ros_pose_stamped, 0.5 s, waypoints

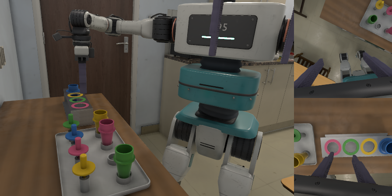R 284 -464 129, 0 -1 -100, -69 -73 1, 60. L 355 112 326, 0 0 -100, 0 -100 0, 128. Base. Camera 848 163 367, -82 -48 -32, -52 85 5
right_pose: {position: {x: 0.2839, y: -0.4635, z: 0.1291}, orientation: {x: 0.929, y: -0.369, z: 0.003, w: 0.007}}
right_gripper: {position: 0.0596}
left_pose: {position: {x: 0.3555, y: 0.1119, z: 0.3265}, orientation: {x: -1.000, y: 0.000, z: 0.000, w: 0.000}}
left_gripper: {position: 0.1280}
base: {forward: 0.0000, left: 0.0000, turn_left: 0.000}

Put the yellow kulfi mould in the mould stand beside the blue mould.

right_pose: {position: {x: 0.3652, y: -0.2998, z: 0.1268}, orientation: {x: 0.929, y: -0.369, z: 0.001, w: 0.000}}
left_pose: {position: {x: 0.3555, y: 0.1118, z: 0.3269}, orientation: {x: -1.000, y: 0.000, z: 0.000, w: 0.000}}
base: {forward: -0.0002, left: 0.0000, turn_left: 0.000}
